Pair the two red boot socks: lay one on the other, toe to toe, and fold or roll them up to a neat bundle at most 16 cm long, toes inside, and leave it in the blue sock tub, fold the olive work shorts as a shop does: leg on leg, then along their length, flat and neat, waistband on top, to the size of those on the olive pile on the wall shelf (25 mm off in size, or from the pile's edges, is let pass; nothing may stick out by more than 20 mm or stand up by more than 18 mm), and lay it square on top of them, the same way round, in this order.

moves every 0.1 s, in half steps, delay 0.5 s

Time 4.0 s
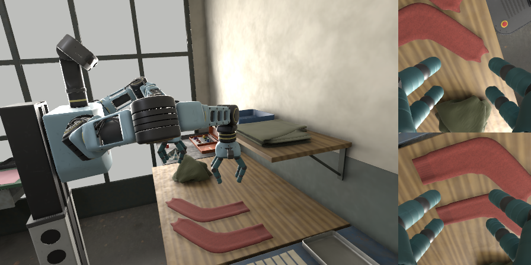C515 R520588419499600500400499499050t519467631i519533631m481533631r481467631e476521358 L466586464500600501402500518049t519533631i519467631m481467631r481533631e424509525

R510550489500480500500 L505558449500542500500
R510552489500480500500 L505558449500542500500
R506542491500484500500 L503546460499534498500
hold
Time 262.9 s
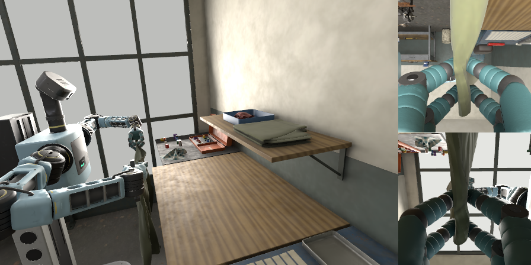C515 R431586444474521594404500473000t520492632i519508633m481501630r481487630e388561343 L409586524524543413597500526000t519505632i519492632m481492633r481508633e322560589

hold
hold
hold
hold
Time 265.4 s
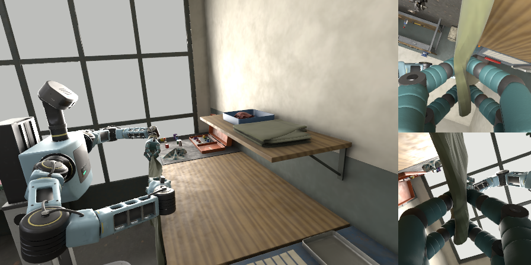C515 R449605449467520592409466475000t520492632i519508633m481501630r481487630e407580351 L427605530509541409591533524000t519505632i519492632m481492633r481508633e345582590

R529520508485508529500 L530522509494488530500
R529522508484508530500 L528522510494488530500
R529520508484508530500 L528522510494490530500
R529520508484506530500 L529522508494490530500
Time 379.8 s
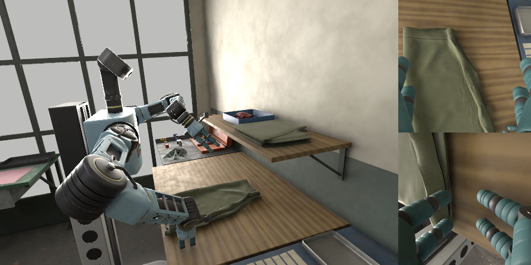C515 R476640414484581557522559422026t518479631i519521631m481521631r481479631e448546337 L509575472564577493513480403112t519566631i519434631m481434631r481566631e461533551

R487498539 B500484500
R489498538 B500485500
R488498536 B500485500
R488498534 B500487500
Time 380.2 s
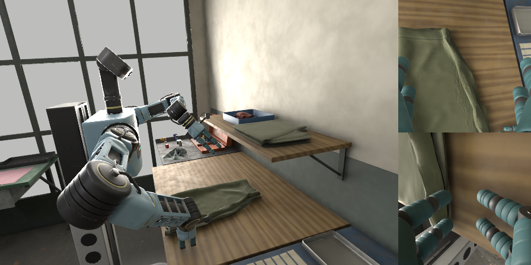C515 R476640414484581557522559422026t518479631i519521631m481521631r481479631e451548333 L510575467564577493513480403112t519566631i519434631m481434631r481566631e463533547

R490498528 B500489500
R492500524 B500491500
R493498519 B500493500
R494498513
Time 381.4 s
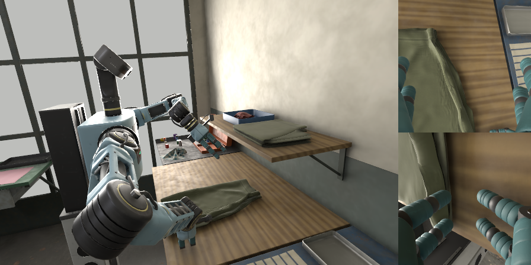C515 R476640415484581557522559422026t518479631i519521631m481521631r481479631e462553324 L513575456564577493513480403112t519566631i519434631m481434631r481566631e466533535

R518464517474522505500t500465500i500536500m500536500r500464500 L501554528504504495500t500489499i500510499m500510499r500490499
R519464514474522505500t500476500 L501554528507504496500t500489500i500510500m500510500r500489500
R519466514474522505500i500516499m500516499r500484499 L500554526507504496500t500489500i500511500m500511500r500489500
R518468517474522505500t500496499 L500554526507506496500t500488500i500511500m500511500r500489500
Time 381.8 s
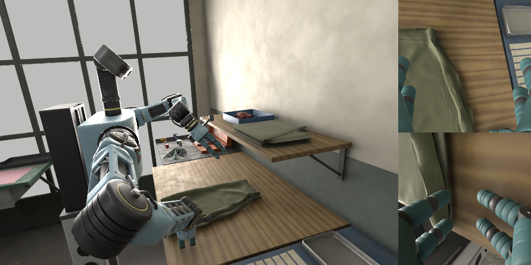C515 R476639414484581556521558422029t518477631i519522631m481523631r481477631e462553324 L513576456564577493513480403112t519564631i519435632m481435632r481565631e466533535

R519472521476524504500 L500554526504504495500t500488500i500511500m500511500r500489500
R517480527481526503500 L501554528504504495500t500488500i500511500m500511500r500489500
R517488534482528502500 L501556528504504495500t500488500i500511500m500511500r500489500
R515494538484530501500 L500554526506506494500t500488500i500512500m500512500r500488500
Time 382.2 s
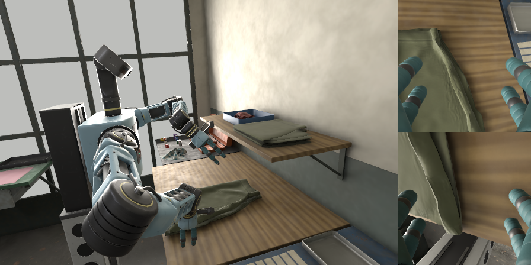C515 R479634417488588547510548413105t518438632i519559632m481559632r481441632e465553325 L514584460566575493510482402083t519549631i519449631m481449631r481551631e465537539

R517498541484530501500 L500554526506506494500t500488500i500512500m500512500r500488500
R517498541484530501500 L500554526506504494500t500495500i500512500m500512500r500487500
R517498541485530503500 L503554527505504497500t500495500i500506500m500506500r500494500
R517498541485530503500 L513548527505504497500i500506500m500506500r500494500
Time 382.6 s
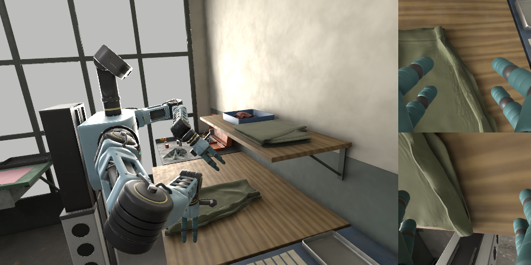C515 R483630419491593536497536407112t518434631i519566631m481566631r481434631e471556329 L515593464568573494507485401057t519535631i519461631m481461631r481538631e463541542

R516498540486530500500 L525542527505504497500t500496499i500505498m500505498r500495498e494510506
R516500540486530500500 L535536525505504497500t500492497i500513496m500513496r500487496
R516498540486530500500 L540534524505504497500t500499500i500502500m500502500r500499500
R517498541485532503500 L541532523505506497500t500502501
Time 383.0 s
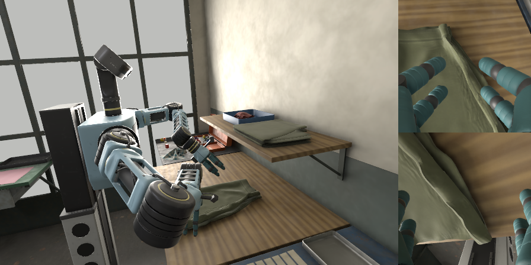C515 R486629425495596528481527406112t518434631i519566631m481566631r481434631e481560336 L515602468570571494503488401031t519522631i519474632m481474632r481525632e462546544

R517498541484530501500 L542530525
R517498541484530501500e540508569 L542530525503504498500
R517498541486530500500 L542530525505504497500r500501500
R517498541486530500500 L544532524505504497500
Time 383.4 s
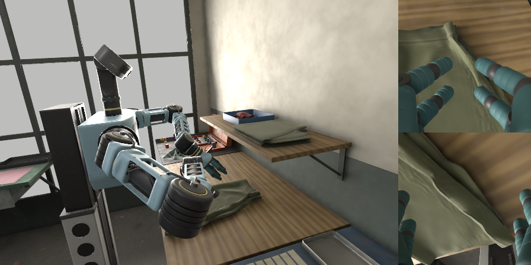C515 R489629432498598520465518408112t518434631i519566631m481566631r481434631e489564345 L519610473571570495501491400020t519517630i519481630m481481630r481518630e460548546

R517500541487530501500 L544530524504504495500
R517502541487530501500 L544530524504506495500
R520506542488532500500 L541530523
R520510546493532500500 L541532523505506497500
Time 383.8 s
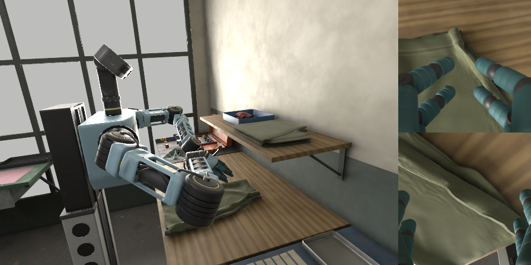C515 R492629438500599512449510415112t518434631i519566631m481566631r481434631e496567356 L526615476572570494499494400021t519519631i519482631m481481631r481519631e460550546

R524516549496532500500 L541532523
R525522550500534500500 L541532523505504497500e508508487
R527524549500534500500 L540534522
R525528546502532499500 L531540515
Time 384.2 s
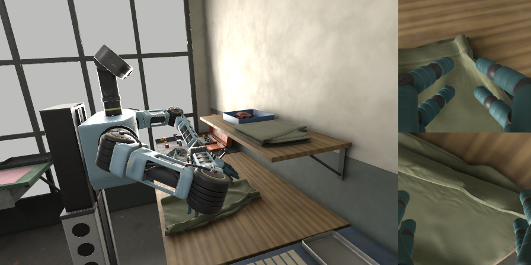C515 R495629445500600503435503424112t518434631i519566631m481566631r481434631e501568367 L534621480573568495496496400022t519519631i519481631m481481631r481519631e461553545

R522532541502526499500 L521550510502502499500
R514544529502518499500 L513554506
R505552516 L509554503
R500542504 L506538501
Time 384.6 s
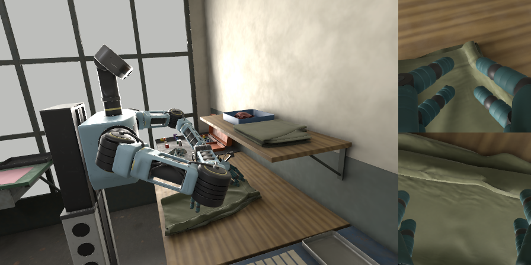C515 R499632453499600499422499438112t518434631i519566631m481566631r481434631e502570377 L541626484573568494493499400022t519519631i519481631m481481631r481519631e461555544

hold
L499506498
hold
hold
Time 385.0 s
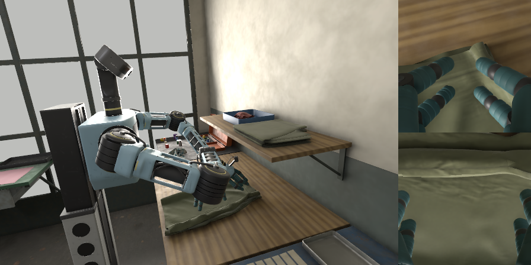C515 R503637460499600500413499451112t518434631i519566631m481566631r481434631e502573384 L546634487574567494492500400022t519519631i519481631m481481631r481519631e463559541

hold
hold
R499500498
L499498498
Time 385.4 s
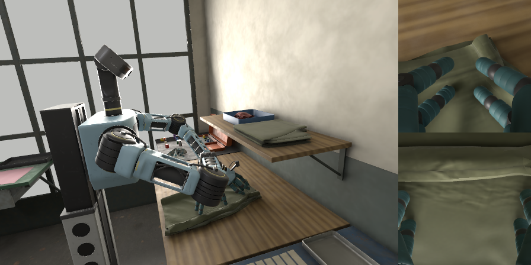C515 R504643460499600500412499452112t518434631i519566631m481566631r481434631e501576385 L547639487574567494492500400022t519519631i519481631m481481631r481519631e463562540

L501498497
R499498498
R499498498 L499498498
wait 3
R501500494 L500500496
R502502489499500498500 L499500491
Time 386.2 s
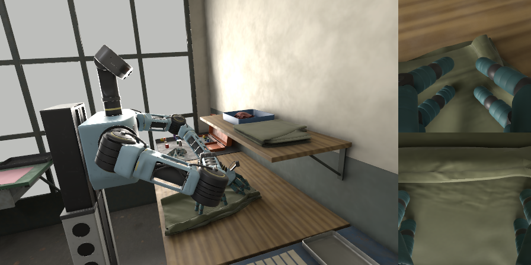C515 R504643460500600500412500452112t518434631i519566631m481566631r481434631e501576385 L547639487574567494492500400022t519519631i519481631m481481631r481519631e463563539

R503502486 L500500488
R502502484 L500500488499500498500
R504502483 L501500487
R504500483 L501500487
R504500483 L501498487
R504498483 L501498487
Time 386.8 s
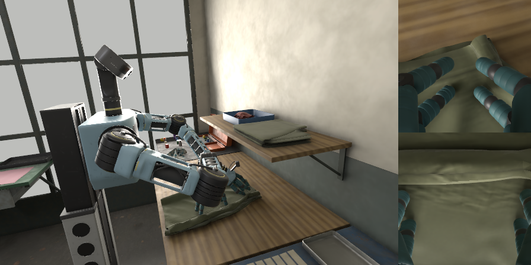C515 R504643460500600500412500452112t518434631i519566631m481566631r481434631e501576384 L547639486574567494492500400022t519519631i519481631m481481631r481519631e463563539

R505498482 L500498488
R506498484 L500498488
R505500485 L501498487
R505500485 L501498487
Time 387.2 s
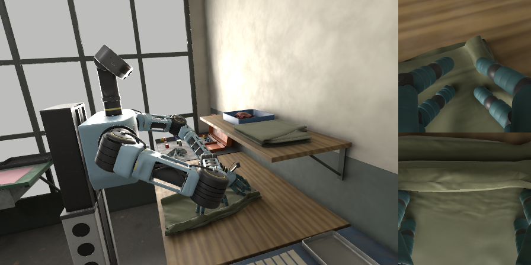C515 R505643457500600500412500452112t518434631i519566631m481566631r481434631e501575382 L547639484574567494492500400022t519519631i519481631m481481631r481519631e464564538

R504500483 L500500486
R504498483 L500500486
R504498483 L501498487
R505498482 L501498487
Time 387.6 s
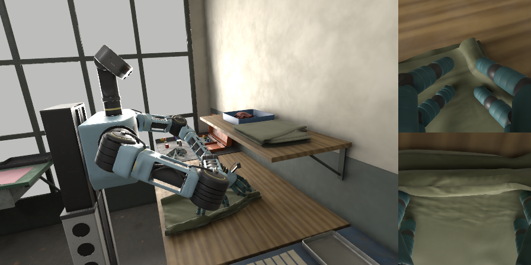C515 R506643454500600500412500452112t518434631i519566631m481566631r481434631e501575379 L548639482574566494492500400022t519519631i519481631m481481631r481519631e465564536

R505500482 L500498488
R504500483 L500498488
R504500483 L501498487
R504498483 L501498487
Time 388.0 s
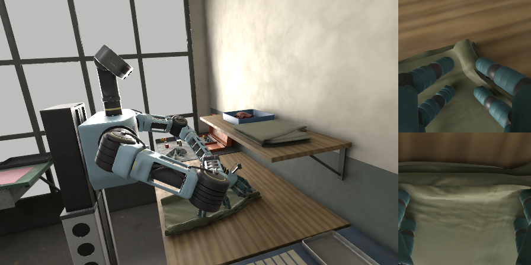C515 R507643452500600500412500452112t518434631i519566631m481566631r481434631e501575377 L548639480574567494492500400022t519519631i519481631m481481631r481519631e465564535

R504498483 L501498487
R505498485 L501498487
R505500485 L501498487
R505500485 L501498490
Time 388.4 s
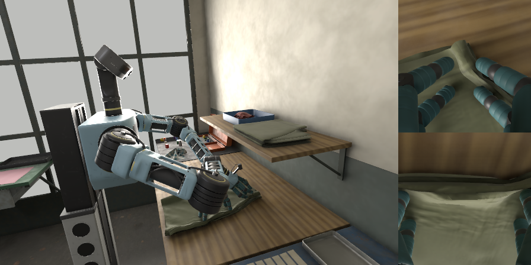C515 R508643449500600500412500452112t518434631i519566631m481566631r481434631e500574375 L549639478574567494492500400022t519519631i519481631m481481631r481519631e466565533

R502500489t501499501 L500498493
hold
hold
hold
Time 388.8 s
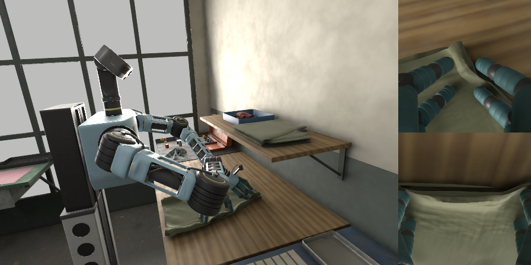C515 R509643447500600500412500452112t518434631i519566631m481566631r481434631e500573372 L549639476574567494492500400022t519519631i519481631m481481631r481519631e467565532

Rt500501500
hold
hold
R497482499 L499488498e505486497
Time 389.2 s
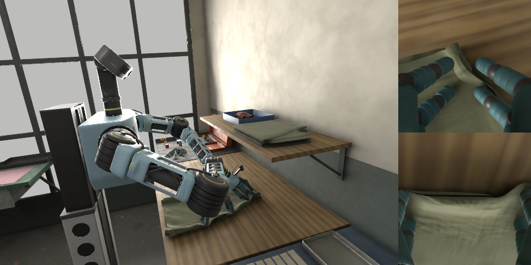C515 R509643445500600500412500452112t519433631i519566631m481566631r481434631e500573371 L550639475574567494492500400022t519519631i519481631m481481631r481519631e467565531

R496464498 L499478498e504480502
R498450497 L499468498
R495446496 L497466499501498502500
R487450501501500502500 L500464500
R478456502 L500466504
R466462506 L502470511
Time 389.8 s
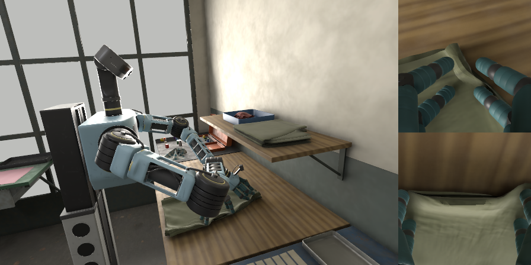C515 R509642445500600500412500452112t519434631i519566631m481566631r481434631e500573370 L550638475574566494492500400022t519519631i519481631m481481631r481519631e467565531

R461464506 L503474519
R458466508 L504478524
R456466509 L504480528
R453468509500500500500 L502482529
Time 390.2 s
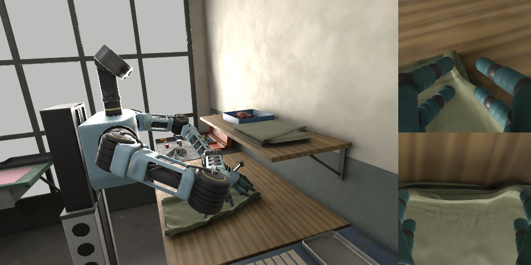C515 R508633444500600500412500452112t519434631i519566631m481566631r481434631e501570369 L550633474574567495492500400022t519519631i519481631m481481631r481519631e468561531

R455468508 L502480529
R455468508 L504480528
R458468508 L503480527
R468478506 L502486518
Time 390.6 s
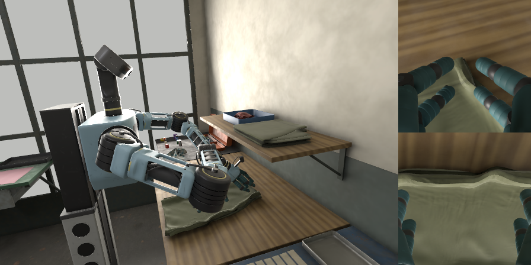C515 R502628445500600500412500452112t519434631i519566631m481566631r481434631e501569369 L551629477574567495493500400022t519519631i519481631m481481631r481519631e467558534

R483488504
hold
hold
hold
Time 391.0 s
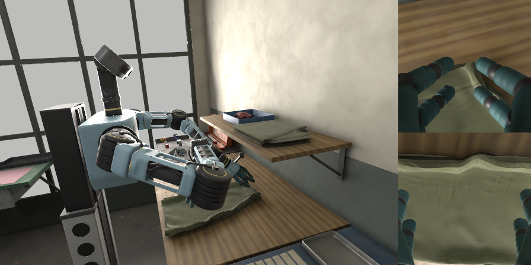C515 R495622447500600500412500452112t519434631i519566631m481566631r481434631e502568370 L551626482574567495493500400022t519519631i519481631m481481631r481519631e466556537

R497520499e500500500
R497544499
R497562499
R498568501
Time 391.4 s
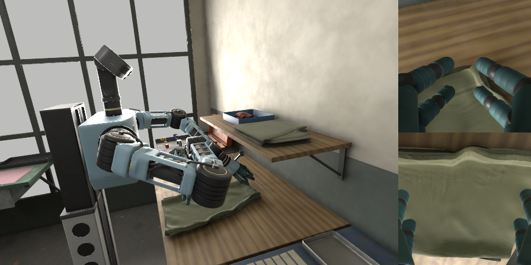C515 R492620447500600500412500452112t519434631i519566631m481566631r481434631e502567372 L552625484574567495493500400022t519519631i519481631m481481631r481519631e465555538

R498568501
R497568499
R497568499
R497564499
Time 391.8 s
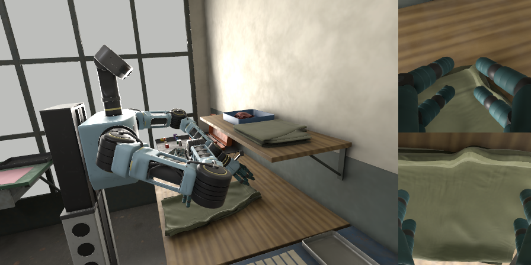C515 R492624447500600500412500452112t519434631i519566631m481566631r481434631e502568372 L552625484574567495493500400022t519519631i519481631m481481631r481519631e465555538

R497546499
hold
hold
hold
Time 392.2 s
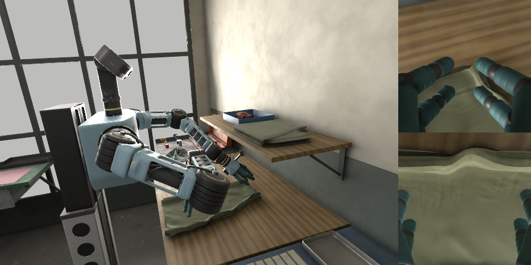C515 R492636447500600500412500452112t519434631i519566631m481566631r481434631e501572372 L552625484574567495493500400022t519519631i519481631m481481631r481519631e465555538

hold
R500500496
R501500490
R503500486
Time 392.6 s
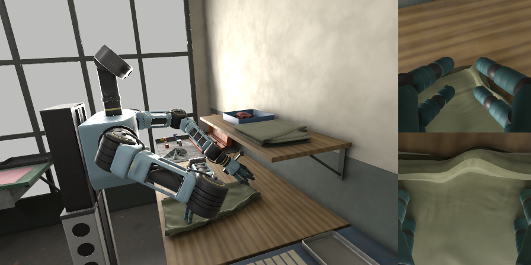C515 R492643448500600500412500452112t519434631i519566631m481566631r481434631e499575373 L552625484574567495493500400022t519519631i519481631m481481631r481519631e465555538

R504500483
R505500482
R505500482
R505498482
R504498483
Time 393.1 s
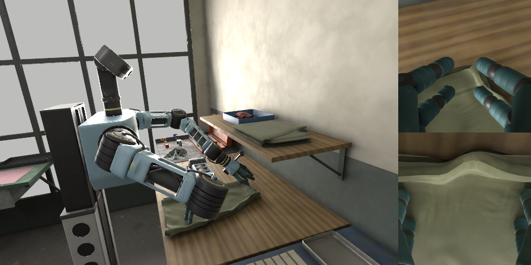C515 R493643447500600500412500452112t519434631i519566631m481566631r481434631e499575372 L552625484574567495493500400022t519519631i519481631m481481631r481519631e465555538

R504500483t499500499
R504500483
R504500483
R504500481
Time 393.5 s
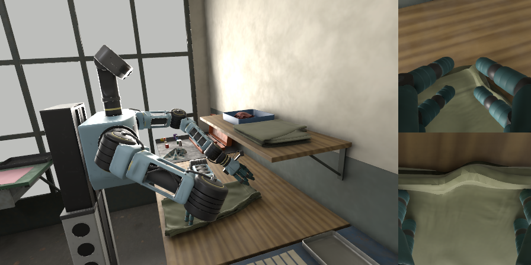C515 R494643444500600500412500452112t519434631i519566631m481566631r481434631e499575369 L552625484574567495493500400022t519519631i519481631m481481631r481519631e465555538

R504500483
R504500483t501501500
R504500483t501501501
R504500483
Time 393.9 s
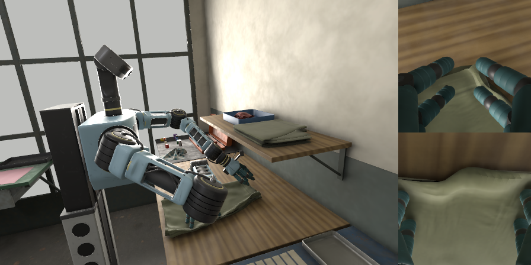C515 R494643441500600500412500452112t518434631i519566631m481566631r481434631e498574367 L552625484574567495493500400022t519519631i519481631m481481631r481519631e465555538

R504500483
R504498483
hold
R500498493
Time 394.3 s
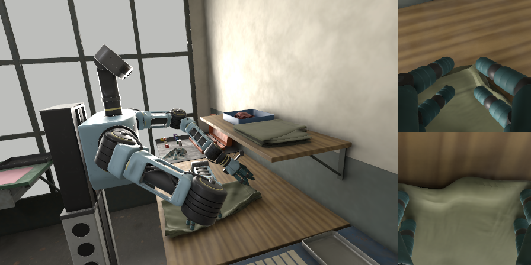C515 R495643439500600500412500452112t518434630i519566631m481566631r481434631e497573364 L552625484574567495493500400022t519519631i519481631m481481631r481519631e465555538

hold
hold
hold
R500482500
